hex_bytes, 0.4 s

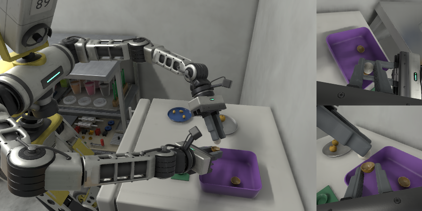R 154 542 537, 75 38 55, 64 -17 -75, 24. L 164 493 556, 26 63 -73, -78 -31 -55, 19. Base. Camera 1467, -2 56 83, 100 3 0

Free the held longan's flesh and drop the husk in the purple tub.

800800800800800800A858088037F2800800800D86800800800
